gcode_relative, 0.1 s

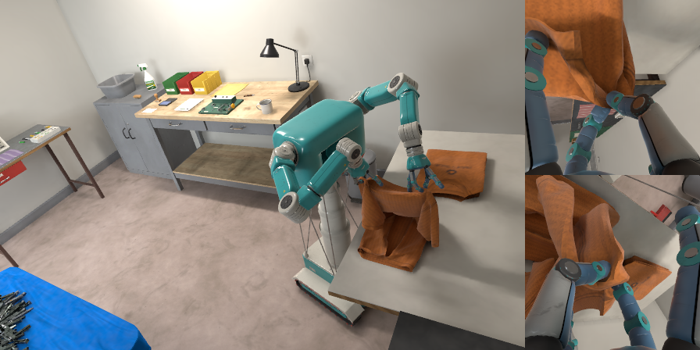R 370 -140 1076, -11 40 -91, -11 90 42, 0, tips 0 -10 121, 75 0 122, 0 2 124, -75 0 122. L 590 -71 1071, 45 -33 -83, 26 94 -23, 0, tips 0 1 122, 76 0 122, 0 -12 123, -83 0 119. Base. Camera 1204 -1094 2000, -72 44 -54, 63 74 -23

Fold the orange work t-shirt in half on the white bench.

T1 G91 G1 X1.9 Y4.3 Z-0.1 A0.0 B0.0 C1.0 S0.0
T2 G91 G1 X1.3 Y6.9 Z-0.7 A0.5 B0.0 C0.6 S0.0
M100 (base) -0.1 0.8 -0.8
